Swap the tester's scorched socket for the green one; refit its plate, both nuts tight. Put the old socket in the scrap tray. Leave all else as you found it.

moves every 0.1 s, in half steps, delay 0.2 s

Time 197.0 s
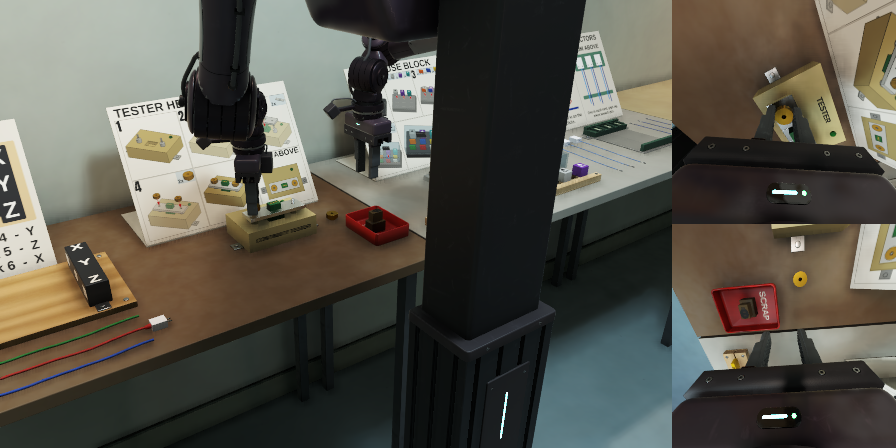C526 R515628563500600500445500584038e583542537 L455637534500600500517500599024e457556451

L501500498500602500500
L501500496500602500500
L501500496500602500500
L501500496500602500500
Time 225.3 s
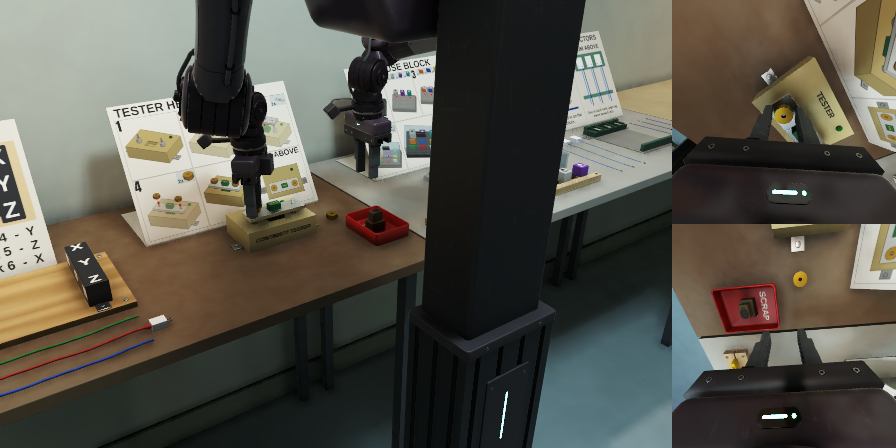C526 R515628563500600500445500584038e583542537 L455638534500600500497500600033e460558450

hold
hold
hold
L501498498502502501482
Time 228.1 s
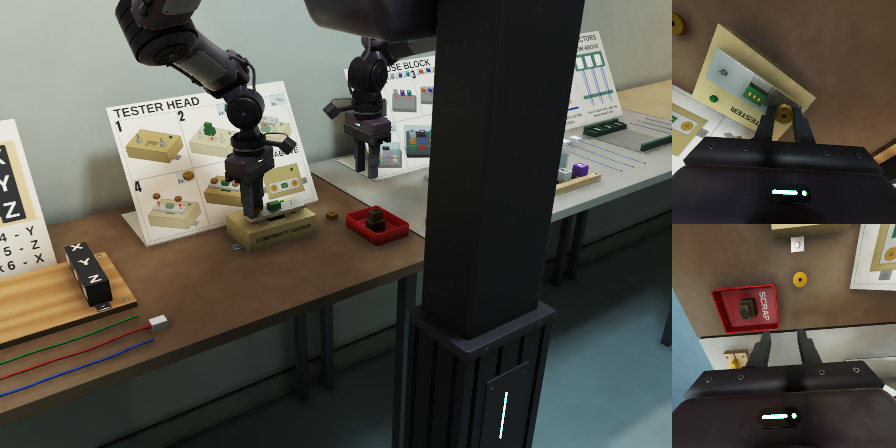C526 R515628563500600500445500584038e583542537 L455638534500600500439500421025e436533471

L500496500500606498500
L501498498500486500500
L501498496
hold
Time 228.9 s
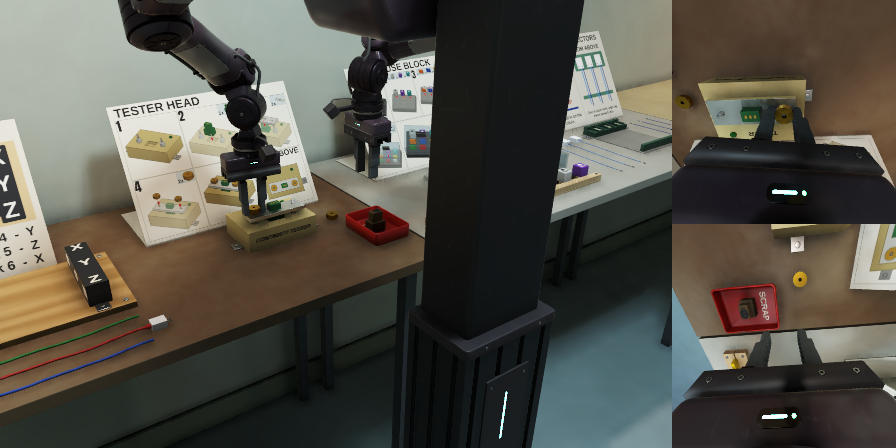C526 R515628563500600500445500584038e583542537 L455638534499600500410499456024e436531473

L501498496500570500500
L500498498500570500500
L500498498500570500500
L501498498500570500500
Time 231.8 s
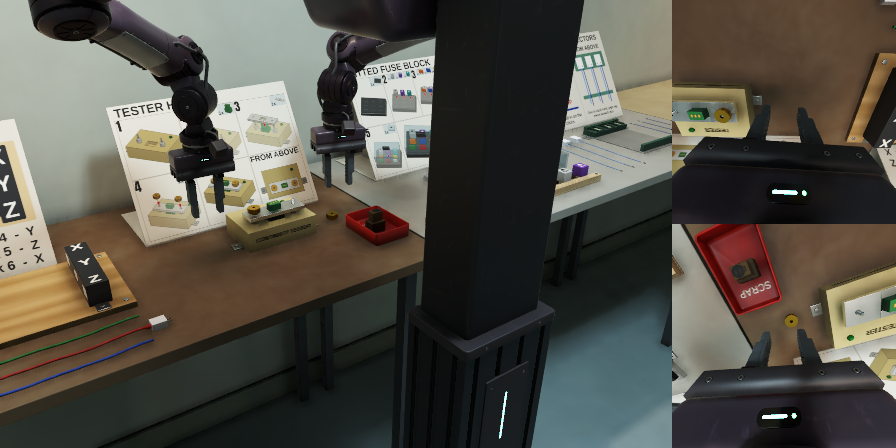C526 R498635561500600500411500454038e565537544 L433629512500600500422500437038e413524449

R491542498500480502500 L465498459500438500500
R500532498 L479498474500460500500
R502514500 L493498489500484500500
hold
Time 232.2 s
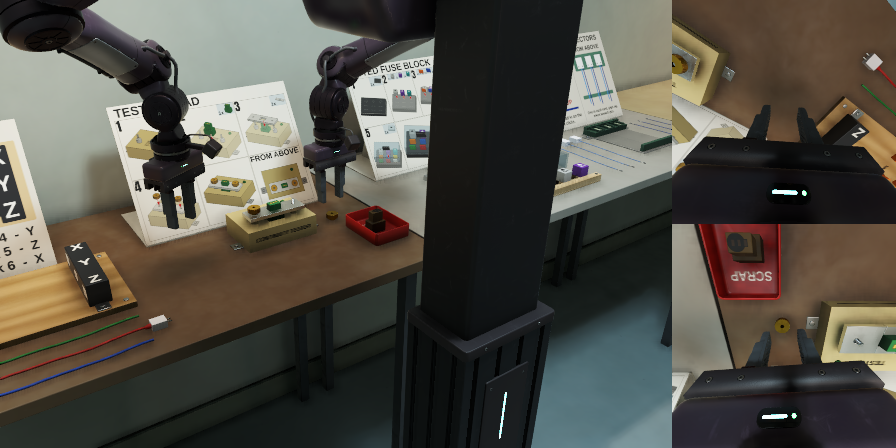C526 R495644561500600500422500437038e558538542 L425628503501600500459501409038e410524438

hold
hold
hold
R503498497
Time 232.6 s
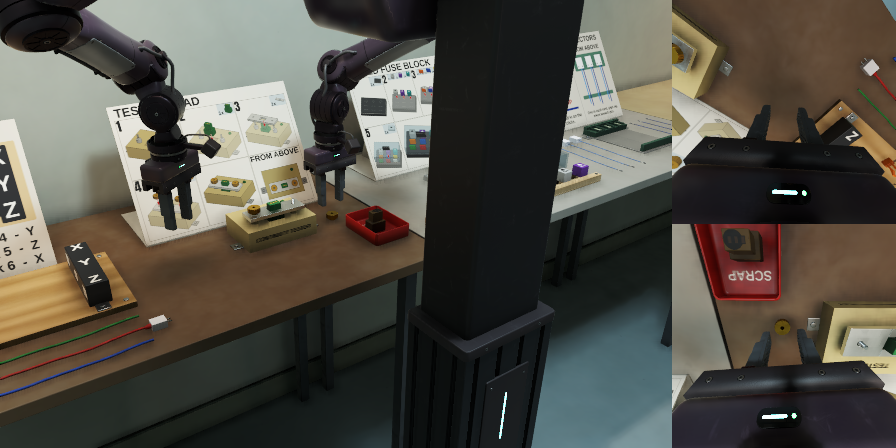C526 R495644561500600500422500438038e558538542 L425628503501600500460501408038e410524438

L502498500
L504498501
hold
hold
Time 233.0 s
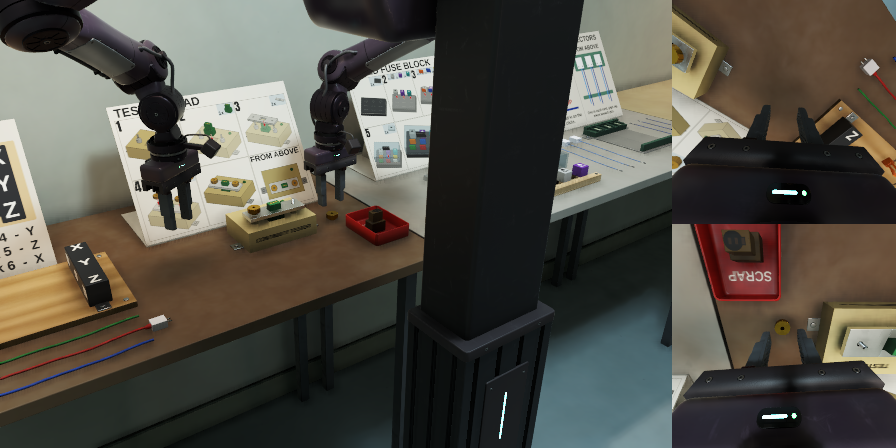C526 R495644561500600500422500438038e558538542 L425628503501600500460501408038e410524438

hold
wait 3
R504510499
R506522500
R506530499
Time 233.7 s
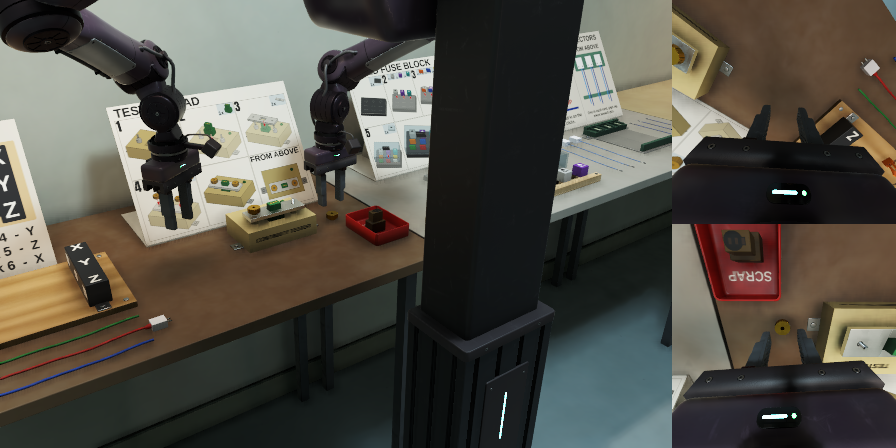C526 R495645561500600500422500438038e558538541 L425628503501600500460501408038e410524438

R504532499
R503530497
R502524500502500500500
R502512500
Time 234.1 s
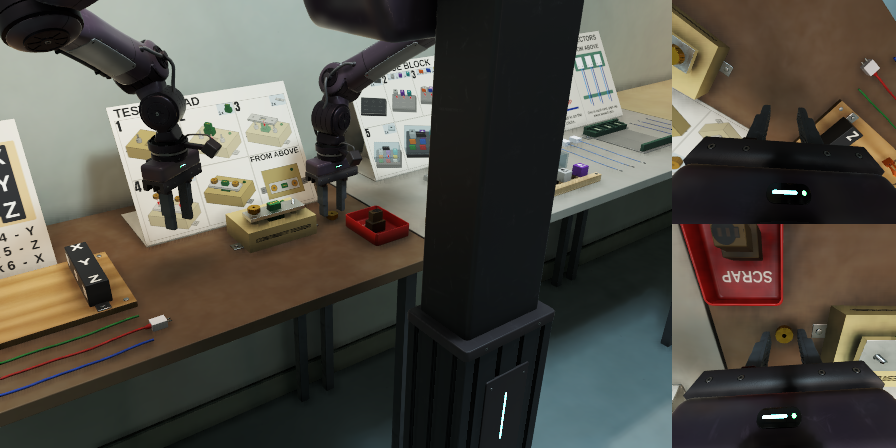C526 R496652561500600500422500438038e554540539 L425628503501600500460501408038e410524438

hold
hold
hold
hold
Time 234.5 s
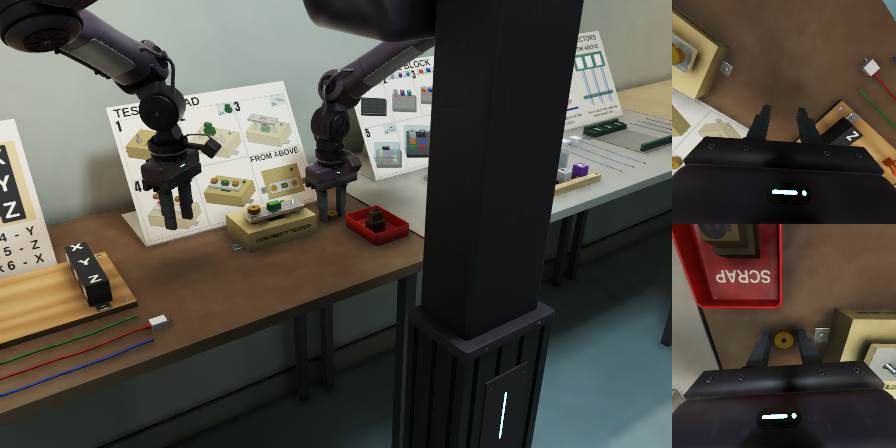C526 R496654561500600500422500438038e553540538 L425628503501600500460501408038e410524438

R501498498500500500477
hold
hold
hold
hold
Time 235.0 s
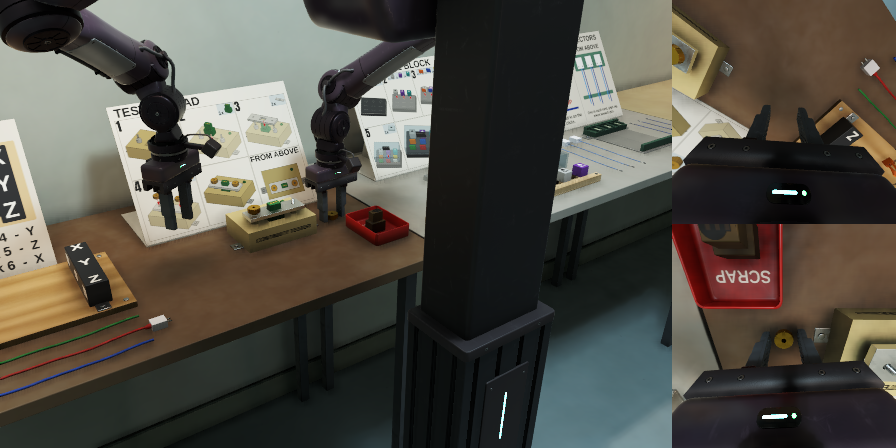C526 R495654561500600500422500438028e553541538 L425628503501600500460501408038e410524438

hold
R504494499500498500500
R504480499500482500500
R502460500500464500500
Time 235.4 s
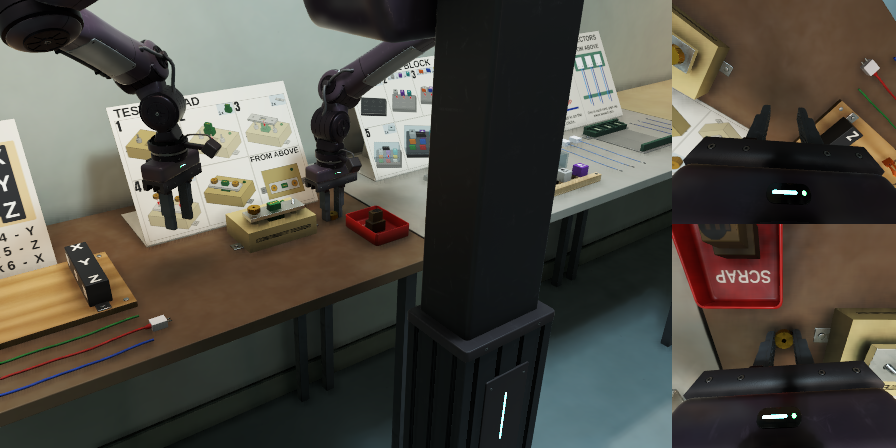C526 R496654561500600500422500437024e553540538 L425628503501600500460501408038e410524438

R501438498500444500500
R501422498500428500500
R499418494498422500500
R491426490498420499500
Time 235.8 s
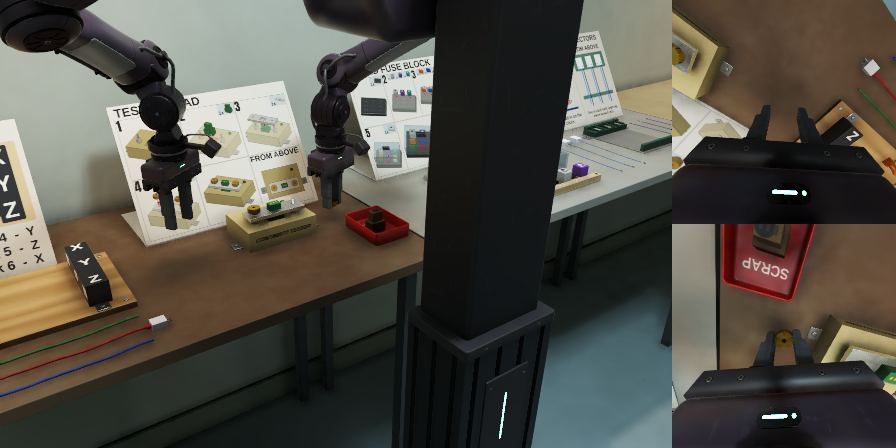C526 R495641561500600501453501412024e559534545 L425628503501600500460501408038e410524438

R474450480500418498500
R455474468500418500500
R444490459500416500500 L500500498
R440496458500418500500
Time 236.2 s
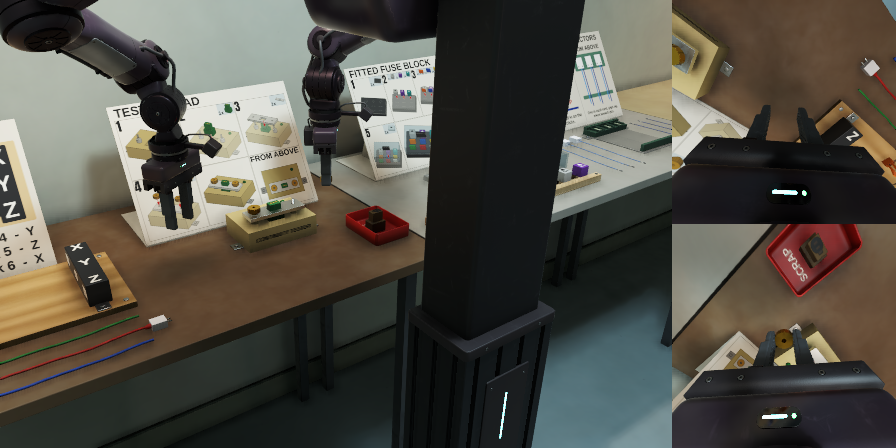C526 R490630557500600500514500401024e555527549 L425628503501600500460500408038e410524438

R440498458500420500500
R447502462500426500500
R467512475500452500500
R487518489500480502500
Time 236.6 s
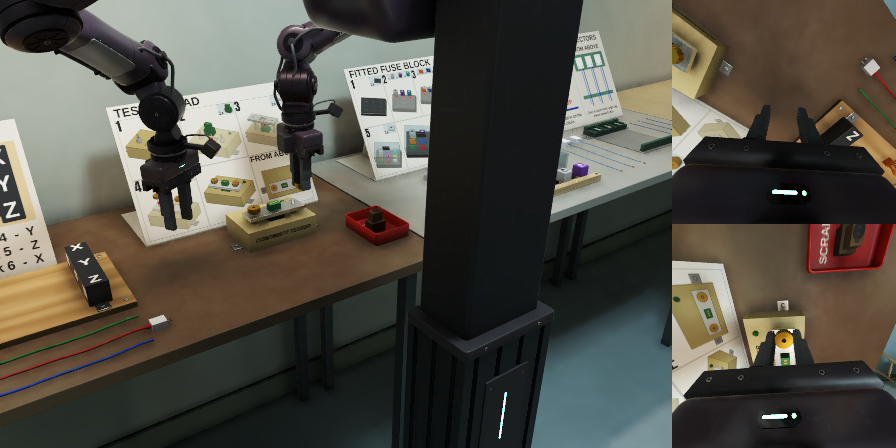C526 R476631548501600500568500427024e541524546 L425629503501600500460501408038e410524438

R499514496
hold
R504498499500500500500
hold
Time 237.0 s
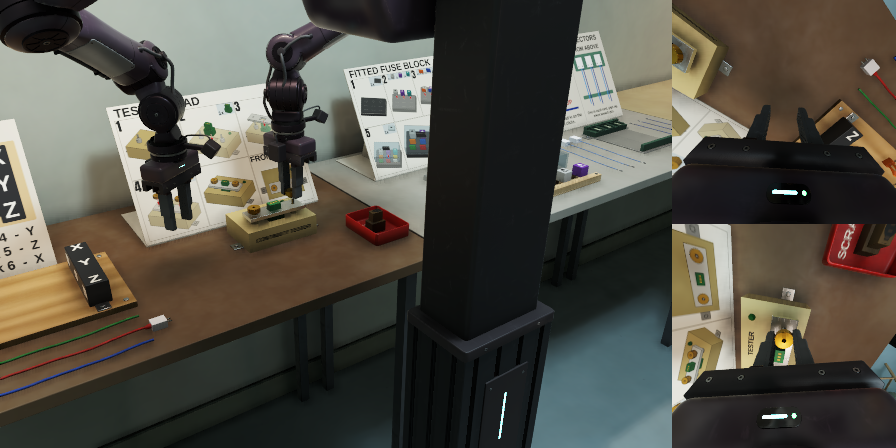C526 R474634547500600500574500433024e538525544 L425629503501600500460501408038e410524438

R501498498
hold
hold
hold
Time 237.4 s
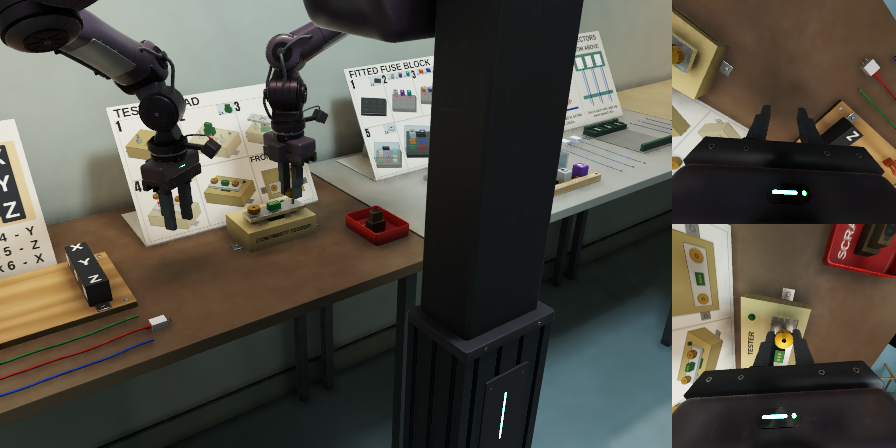C526 R474634547500600500575500433024e538525544 L425629503501600500460501408038e410524438

hold
hold
R506498500
hold
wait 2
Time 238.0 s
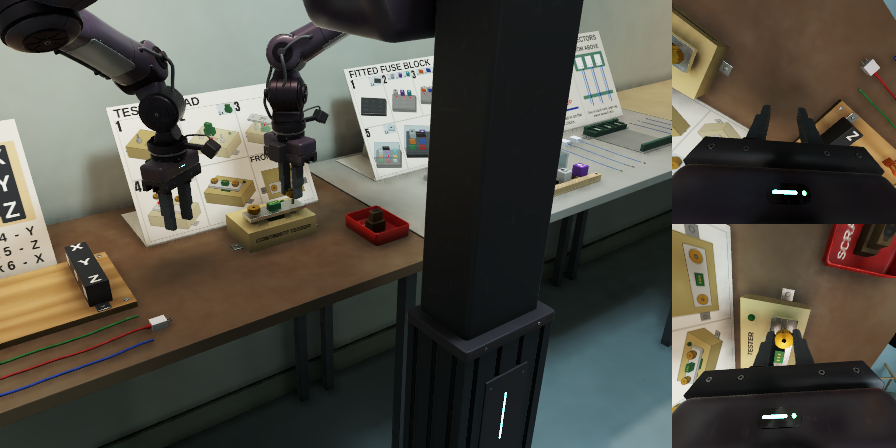C526 R475634547500600500574500433024e538525544 L425629503501600500460501408038e410524438

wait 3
R502500500
R504504501
R505508503
R504508501
R504508499
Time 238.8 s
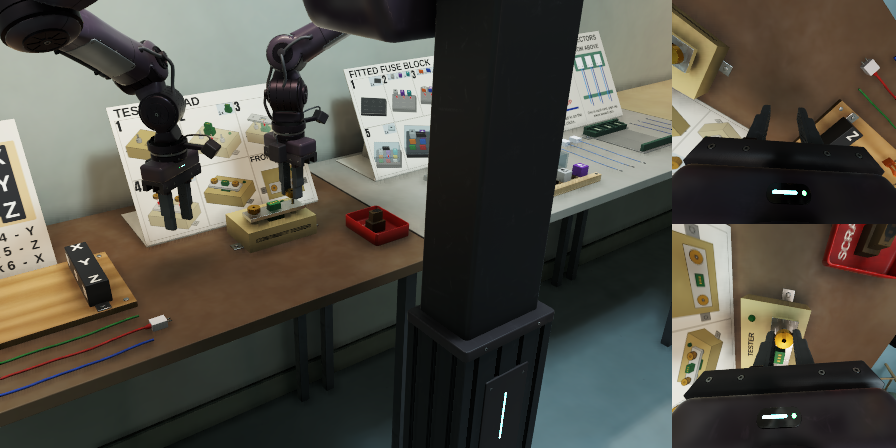C526 R475634547500600500574500433024e538525544 L425629503501600500460501408038e410524438

R504510499
R504508499
hold
hold
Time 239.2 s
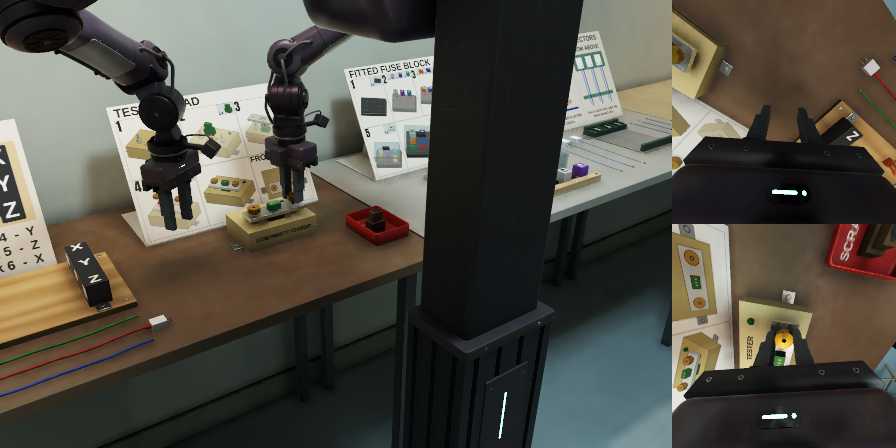C526 R475637547500600500574500433024e537526543 L425629503501600500460501408038e410524438

R504500499500544500500
R504500499500586500500
R502500500500602500500
R502500500500604500500
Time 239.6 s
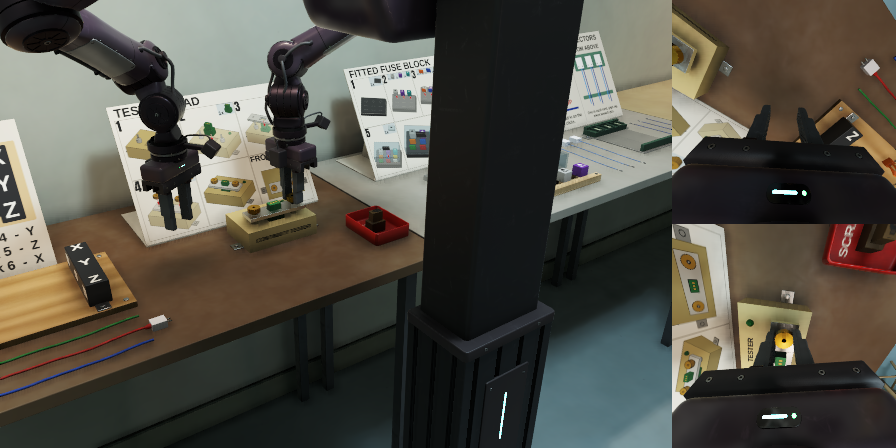C526 R475637547500600500558500418024e538528542 L425629503501600500460501408038e410524438

R502500500500604502500
R502500501500604502500e512530482
R502500501500606500500
R502500501500606500500
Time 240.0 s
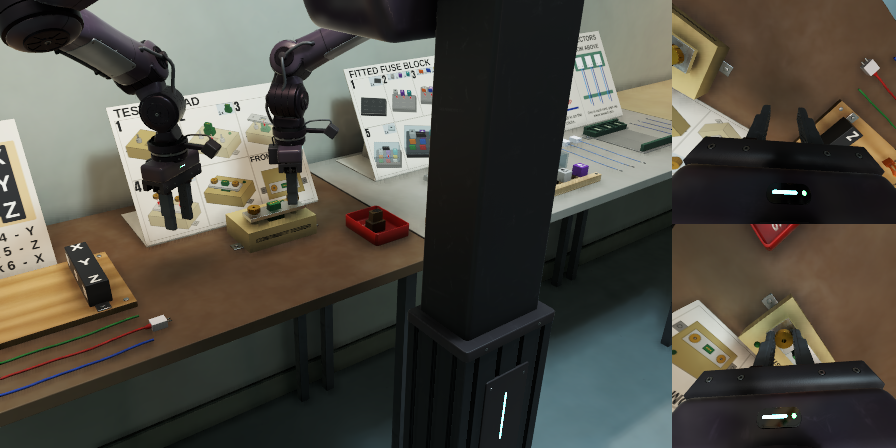C526 R475637547500600500484500401024e541534539 L425629503501600500460501408038e410524438

R502500501500604502500
R502500501500604500500
R502500501500604500500
R502500501500604502500
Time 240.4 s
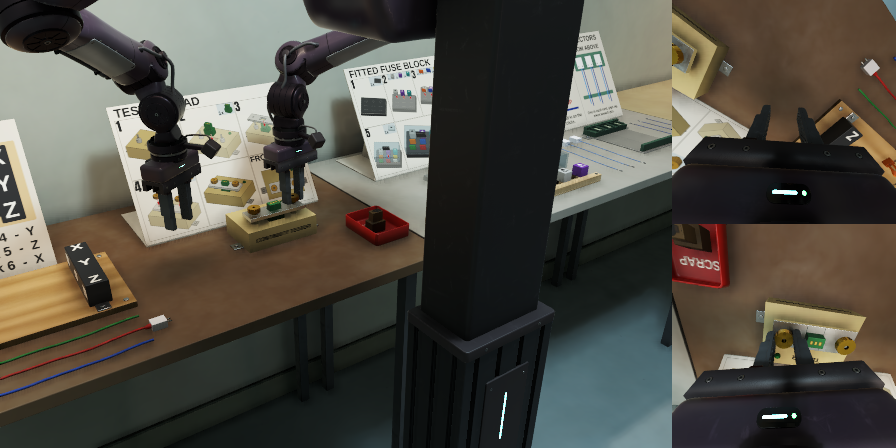C526 R475637547500600500419500442024e544539535 L425629503501600500460501408038e410524438

R502500501500606500500
R502500501500604500500
R502500501500604500500
R503500503500604500500
